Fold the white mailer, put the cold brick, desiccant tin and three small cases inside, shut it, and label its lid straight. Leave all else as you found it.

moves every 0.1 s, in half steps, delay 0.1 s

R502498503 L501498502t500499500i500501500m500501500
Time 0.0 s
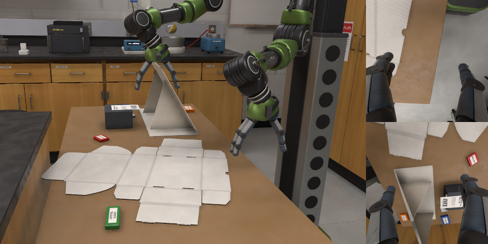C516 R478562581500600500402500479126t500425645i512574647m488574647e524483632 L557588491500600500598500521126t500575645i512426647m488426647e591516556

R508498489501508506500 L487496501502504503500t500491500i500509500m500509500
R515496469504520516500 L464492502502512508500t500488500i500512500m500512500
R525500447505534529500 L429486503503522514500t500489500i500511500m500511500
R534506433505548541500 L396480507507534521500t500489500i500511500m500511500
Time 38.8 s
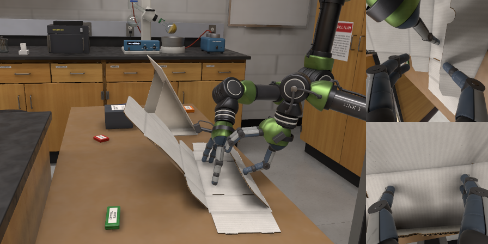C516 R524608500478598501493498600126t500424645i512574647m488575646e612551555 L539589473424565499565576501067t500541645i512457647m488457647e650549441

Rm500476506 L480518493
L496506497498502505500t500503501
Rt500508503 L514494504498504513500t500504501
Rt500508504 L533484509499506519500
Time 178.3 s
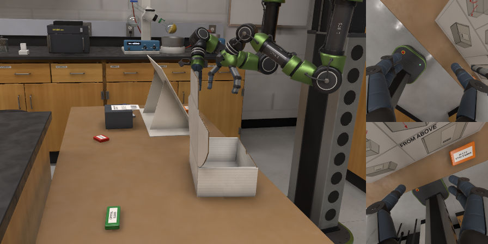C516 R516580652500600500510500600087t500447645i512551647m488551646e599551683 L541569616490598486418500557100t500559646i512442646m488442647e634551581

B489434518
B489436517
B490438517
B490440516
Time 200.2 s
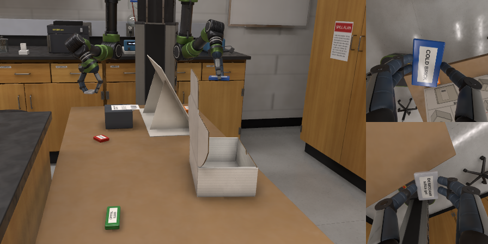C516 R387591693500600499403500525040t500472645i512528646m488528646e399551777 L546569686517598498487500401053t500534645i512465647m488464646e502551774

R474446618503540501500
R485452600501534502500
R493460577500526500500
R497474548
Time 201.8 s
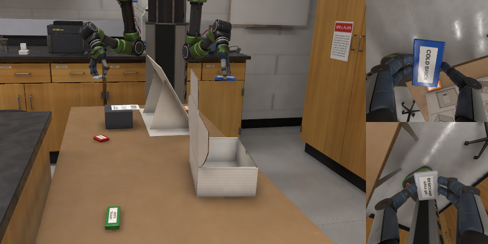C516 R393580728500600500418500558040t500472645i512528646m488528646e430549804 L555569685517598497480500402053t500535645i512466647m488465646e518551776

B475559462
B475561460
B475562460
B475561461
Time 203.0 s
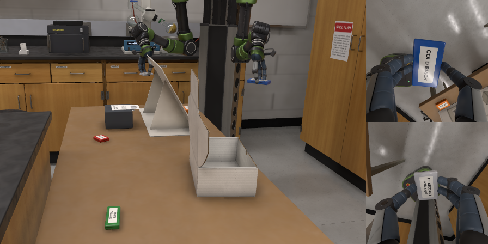C516 R450579760500600500439500580040t500471645i512528646m488528646e507549822 L592569671515599492452500412053t500535645i512466647m488465646e583551768

B500504497
B501507493
B502514488
B504521482
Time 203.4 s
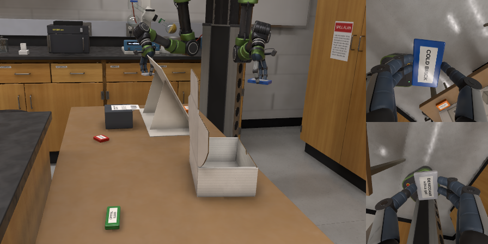C516 R452580761500600500441500581040t500471645i512528646m488528646e510549821 L591569669515598491450500413053t500535645i512466647m488465646e586551767

B505528477
B506533472
B507538467
B508543463
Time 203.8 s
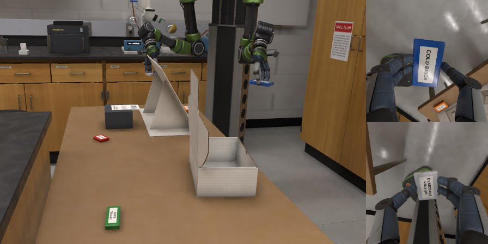C516 R459579760500600500446500584040t500471645i512528646m488528646e521549817 L592569659515598490444500417053t500535645i512466647m488465646e592551757

B509548459
B510553455
B511557451
B512560448
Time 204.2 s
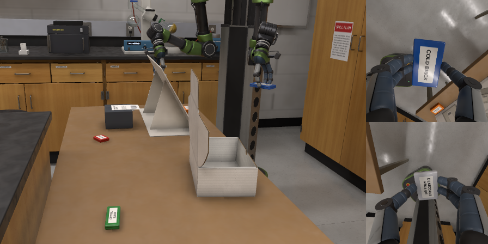C516 R470580758500600500457500590040t500471645i512528646m488528646e539549806 L590569641513598489434500425053t500535645i512466647m488465646e602551738

B513563446
B513565444
B514567442
B515569441
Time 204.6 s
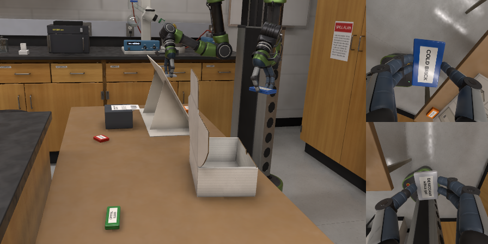C516 R485579752500600500473500596040t500471645i512528646m488528646e560549788 L584569617511598487423500436053t500535645i512466647m488465646e612551710

B515570440
B514569440
B514569440
B514568441
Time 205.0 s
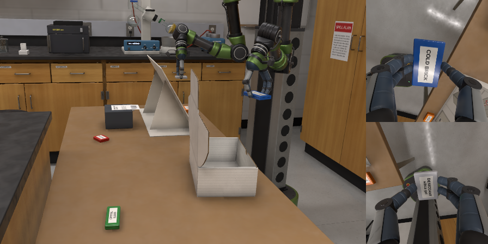C516 R500579742500600500491500600040t500471645i512528646m488528646e581549765 L573569591509599485413500451053t500535645i512466647m488465646e617551679

B514567442
B514564444
B513562447
B512559450
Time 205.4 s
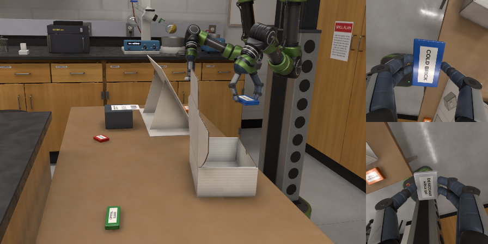C516 R513579731500600500509500600040t500471645i512528646m488528646e596549739 L557569570506599484405500468053t500535645i512466647m488465646e617551648

B511555452
B510551455
B508547460
B507542465
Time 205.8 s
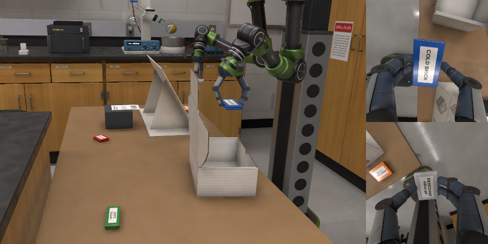C516 R522579720500600500523500597040t500471645i512528646m488528646e605549715 L542570554503599483402500482053t500535645i512466647m488465646e612551622

B507536469
B506531473
B504525478
B503519484
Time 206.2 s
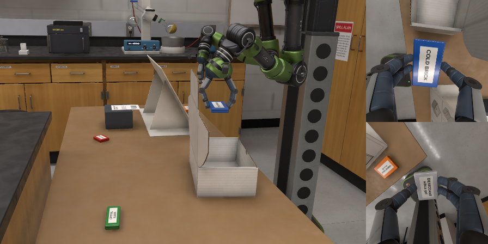C516 R526579712500600500533500595040t500471645i512528646m488528646e609549699 L530570545502599483400500492053t500535645i512466647m488465646e607551606

B502513489
hold
hold
hold
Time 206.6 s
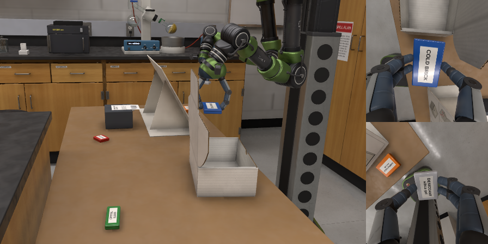C516 R528579709500600500536500593040t500471645i512528646m488528646e610549693 L526570541501599483400500495053t500535645i512466647m488465646e605551600

hold
hold
hold
L508506477504490503500
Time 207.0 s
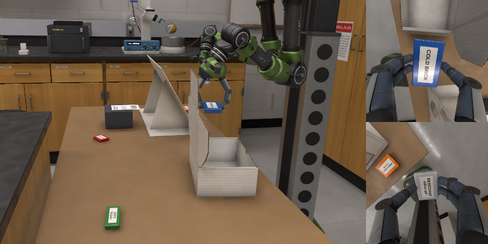C516 R528580710500600500536500593040t500471645i512528646m488528646e610549693 L526569542501598483400500495053t500535645i512466647m488465646e605551600

L513510454507480505500
L518518421505466504500
L519524395501456502500
L516530377496456497500
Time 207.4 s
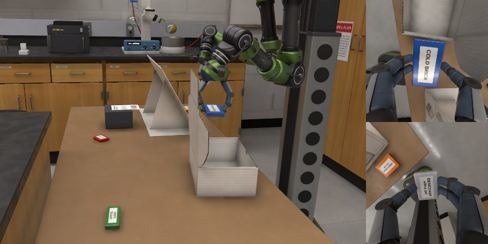C516 R528579709500600500536500593040t500471645i512528646m488528646e610549693 L527571536501599485401499486053t500535645i512466647m488465646e603551600

L513534367494458497500
L506536371495454496500
L500538381496448497500
L496548415497456499500
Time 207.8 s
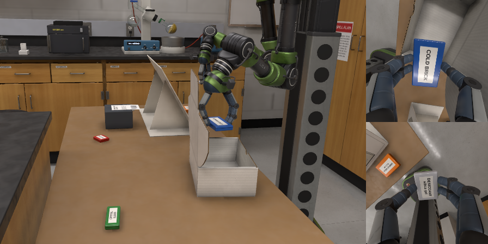C516 R528579709500600500536500593040t500471645i512528646m488528646e610549693 L530577515506599485408500462053t500535645i512466647m488465646e595551592

L497558449497472499500
L497572479497486499500
L499582494
L501592502
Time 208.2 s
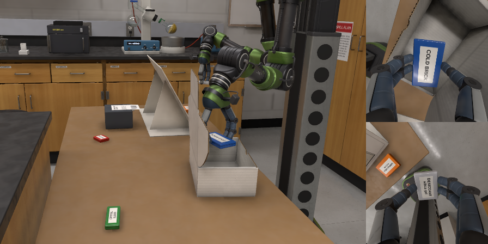C516 R528579709500600500536500593040t500471645i512528646m488528646e610549693 L529586504510599486417500444053t500535646i512466647m488465646e590551587

L502592503
L503578501
L503558501
L503542501
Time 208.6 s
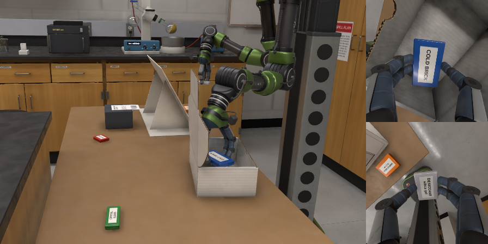C516 R528579709500600500536500593040t500471645i512528646m488528646e610549693 L529601504510598486417500444053t500535646i512466647m488465646e592551589

L501534502
L501522502
hold
hold
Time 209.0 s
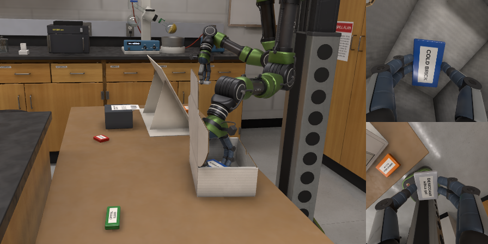C516 R528579709500600500536500593040t500471645i512528646m488528646e610549693 L529607504510598486417500444053t500535646i512466647m488465645e592551589

hold
L500498500
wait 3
L503500501t500487498i500516496m500506499
Lt500494499i500507499m500502500
Lt500501500i500499500m500499500
Lt500502500i500498500m500498500
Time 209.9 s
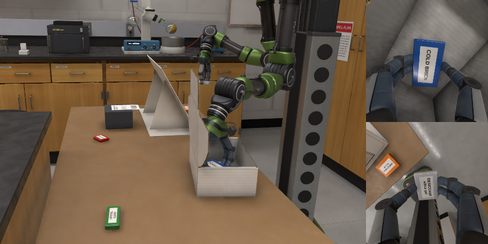C516 R528579709500600500536500593040t500471645i512528646m488528646e610549693 L529607504510598485417500444054t500536646i512466647m488465645e592551589

Lt500503500i500497500m500496500
Lt500503500i500496500m500495500
Lt500511500i500489500m500488501
Lt500517500i500482500m500477501
Lt500523500i500476500m500467499
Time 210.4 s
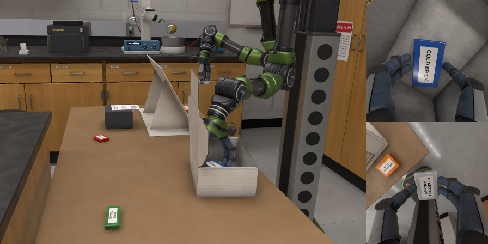C516 R528579709500600500536500593040t500471645i512528646m488528646e610549693 L529607504510598486417500444068t500544646i512458647m488459646e592551589

Lt500520500i500480500m500464497
Lm500471495
Lm500495499
Lm500509502
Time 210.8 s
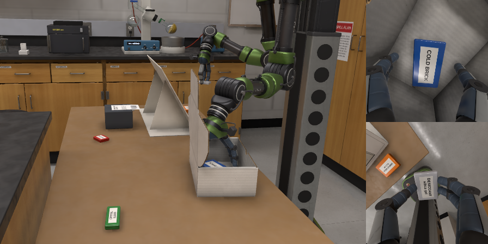C516 R528579709500600500536500593040t500471645i512528646m488528646e610549693 L529608504510598486417500444121t500566646i512436647m488421643e592551589

Lm500513504
L501496502m500509502
L501480502
L501458502
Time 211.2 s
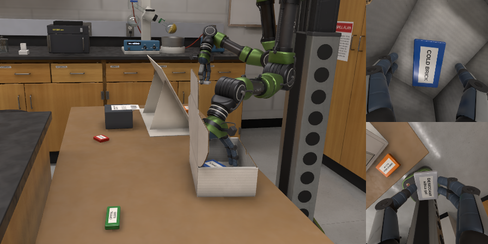C516 R528579709500600500536500593040t500471645i512528646m488528646e610549693 L529607504510598485417500444116t500567646i512435647m488433647e592551589

L503422501
L504392503
L508380518502504499500
L516384541504508495500
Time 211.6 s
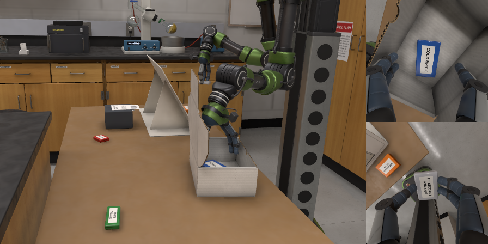C516 R528579709500600500536500593040t500471645i512528646m488528646e610549693 L529595504510598485417500444115t500567646i512435647m488435647e592551589

L524406576508516489500
L530430607510522485500
L531450629512530484500
L526462641512534484500
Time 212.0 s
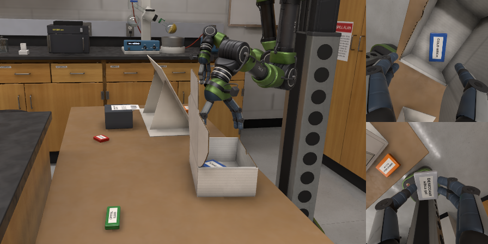C516 R528579709500600500536500593040t500471645i512528646m488528646e610549693 L532580516514598488413506452115t500567646i512435647m488435647e594551592

L519472645513540486500
L511482647516544487500
L502490648516548489500
L494498650517550490500
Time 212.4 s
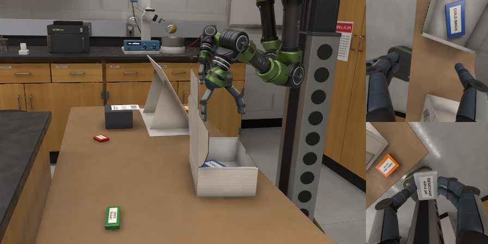C516 R528579709500600500536500593040t500471645i512528646m488528646e610549693 L535575540519598490405516473115t500567646i512435647m488435647e603551599

L487506649517552493500
L484514648517554493500
L483520649516556496500
L482524648515556498500
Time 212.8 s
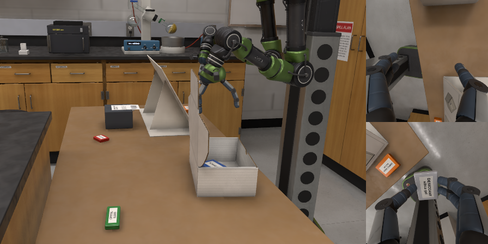C516 R528579709500600500536500593040t500471645i512528646m488528646e610549693 L533576564521597492402521503115t500567646i512435647m488435647e611550600

L482528648516558500500
L483528647515558503500
L484528648515558506500
L487526649512560509500
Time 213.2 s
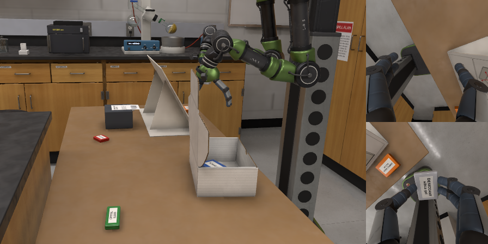C516 R528579709500600500536500593040t500471645i512528646m488528646e610549693 L530580588519598493409520536115t500567646i512435647m488435647e616549595

L488520651511560512500
L490512650509562516500
L486506652509562520500
L483502649509562525500
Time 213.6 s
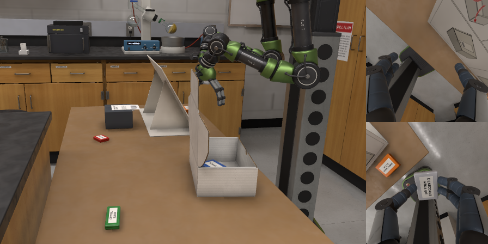C516 R528579709500600500536500593040t500471645i512528646m488528646e610549693 L527583612510599492425513565115t500567646i512435647m488435647e616549588

L478502650509558525500
L473502648509556525500
L468506648507550521500
L463512647505544518500
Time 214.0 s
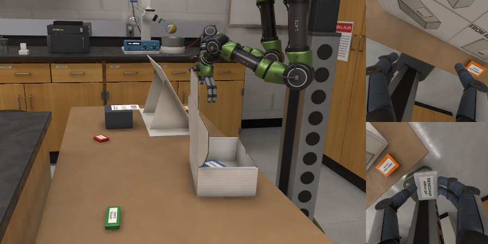C516 R528579709500600500536500593040t500471645i512528646m488528646e610549693 L523583636494600495450501587115t500567646i512435647m488435647e610550585

L460520646503538514500
L458528642503534510500
L459534640502528503500
L459540635501524497500
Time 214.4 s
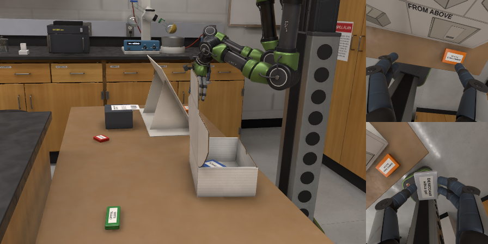C516 R528580709500600500536500593040t500471645i512528646m488528646e610549693 L516587659486599498470498595115t500567646i512435647m488435647e597551591

L464538616499518494500
L471530592499514494500
L482520558
L491510530
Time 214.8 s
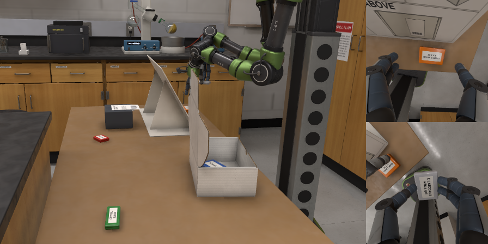C516 R528580710500600500536500593040t500471645i512528646m488528646e610549693 L510593678489599498479500598115t500567646i512435647m488435647e583550603

hold
L501500502500500500500
hold
hold
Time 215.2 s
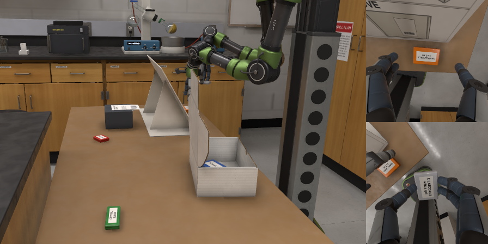C516 R528580710500600500536500593040t500471645i512528646m488528646e610549693 L509593680489599498480500598115t500567646i512435647m488435647e581550605

L503522496t500496500i500504500m500505500
L503544494500502500500
L504560491t500496500m500505500
L503562494t500496500i500504500m500505500
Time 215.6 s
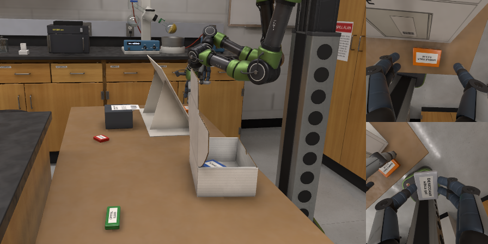C516 R528580710500600500536500593040t500471645i512528646m488528646e610549693 L509598680490599498481500598108t500564646i512439647m488439647e581550605

L503558496t500496500m500505500
L503550498t500496500i500504500m500505500
Rt500513497i500487497 L502532499t500496500i500504500m500505500
L502516499t500496500i500504500m500505500
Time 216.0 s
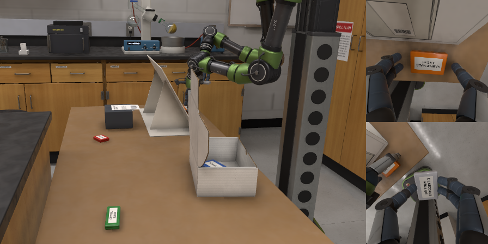C516 R528580710500600500536500593040t500471645i512528646m488528646e610549693 L509607679490599498481500598099t500559646i512442647m488444646e581550604

Lt500496500i500504500m500505500
Lt500496499i500504499m500505500
Lt500496500i500504500m500506501
Lt500496500i500504500
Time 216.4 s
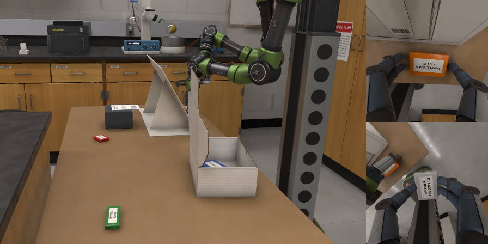C516 R528580710500600500536500593040t500471645i512528646m488528646e610549693 L509608679490599498481500598090t500554645i512447647m488448646e581550604

Lt500495500i500505500m500506500
Lt500495500i500505500m500505500
Lt500495500i500505500m500505500
Lt500495500i500505500m500506500
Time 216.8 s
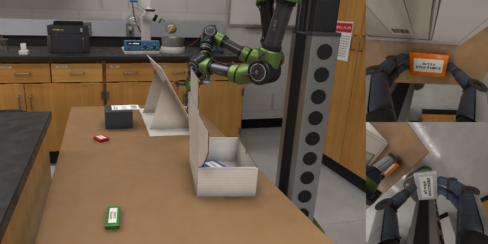C516 R528580710500600500536500593040t500471645i512528646m488528646e610549693 L509608679490599497481501598080t500549646i512452647m488451646e581550605

Lt500495500i500505500
Lt500495500i500505500
Lt500501500i500501500m500506501
Lt500501500
hold
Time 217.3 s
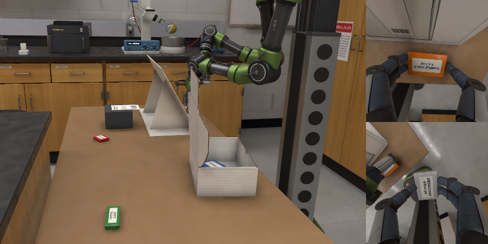C516 R528580710500600500536500593040t500471645i512528646m488528646e610549693 L509608679490599497481501598073t500545646i512455647m488454646e581550605

L502500499m500505500
L502488499
L502474499m500505500
L502452499t500496500i500502500m500501500
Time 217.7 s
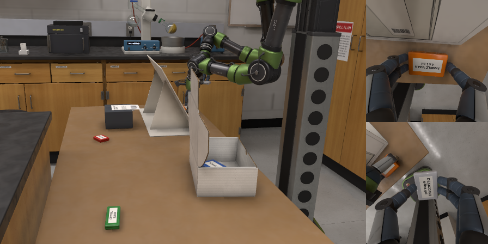C516 R528580710500600500536500593040t500471645i512528646m488528646e610549693 L509608679490599497481501598073t500547646i512456647m488457647e581550604

L502438499t500489500i500507500m500505500
L502440499t500483498i500511499m500510499
L502452499t500483498i500512499m500512499
L502470499t500484498i500514499m500514499
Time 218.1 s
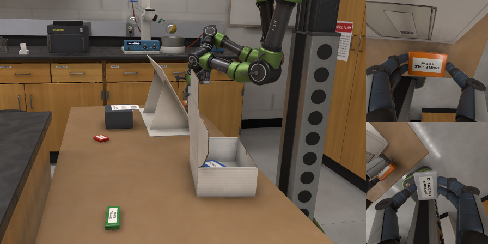C516 R528580710500600500536500593040t500471645i512528646m488528646e610549693 L509600679490599498481500598071t500544646i512457647m488457647e582550604

Li500515499m500515499
hold
hold
hold
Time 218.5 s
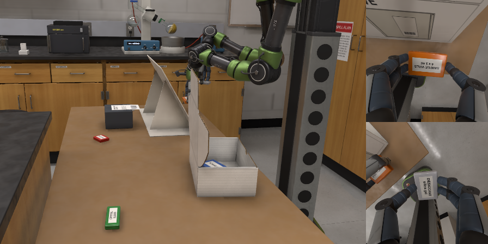C516 R528580710500600500536500593040t500471645i512528646m488528646e610549693 L509596679490599498481500598070t500544645i512457647m488457647e581550605

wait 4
L506486478500492500500
L511474457498484501500
L516454427497472499500
L523438405497462499500
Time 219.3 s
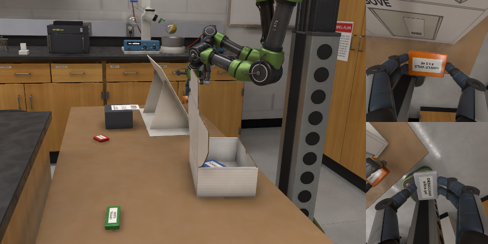C516 R528580710500600500536500593040t500471645i512528646m488528646e610549693 L510594675490599497476501597070t500544645i512457647m488457647e583550603

L530426389497454499500
L537422386498448501500
L543418384498446501500
L546420390501446502500
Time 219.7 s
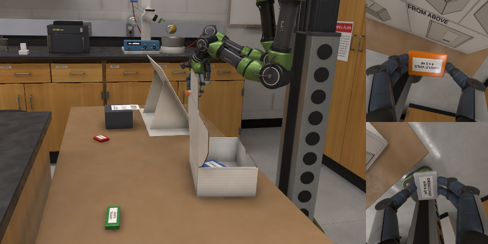C516 R528580710500600500536500593040t500471645i512528646m488528646e610549693 L515582658491599494452501588070t500544645i512457647m488457647e591551595

L542428408501454502500
L535444428503464501500
L523464455500476500500
hold
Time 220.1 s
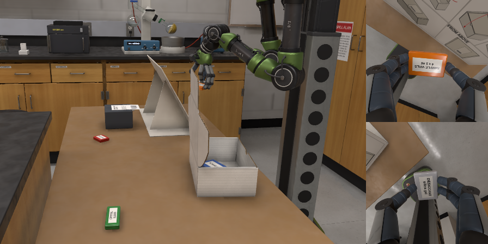C516 R528579709500600500536500593040t500471645i512528646m488528646e610549693 L521571643492599494432499573070t500544645i512457647m488457647e600551588

hold
hold
hold
hold
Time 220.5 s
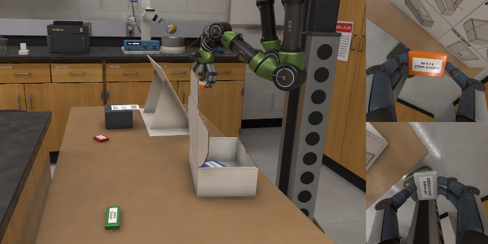C516 R528580710500600500536500593040t500471645i512528646m488528646e610549693 L522570641493599493429500571070t500544645i512457647m488457647e602551587

B500505502
B501514506
B501524510
B502533514
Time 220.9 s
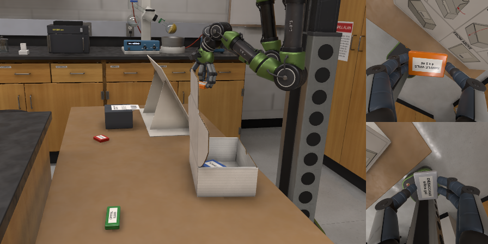C516 R527580706500600499535501594040t500471645i512528646m488528646e610549691 L522570638493599492428500570070t500544645i512457647m488457647e602551584

B502542518
B502550521
B502556524
B502561526
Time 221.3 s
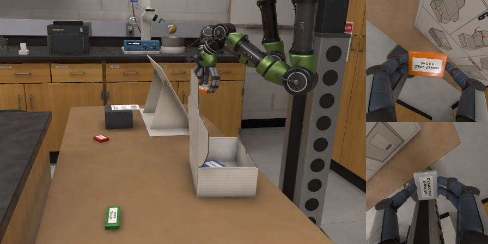C516 R524580680500600500529500596040t500471645i512528646m488528646e608549673 L523570612493599492425500566070t500544645i512457647m488457647e606551566

B502564527
B503567528
B503568529
B502567529
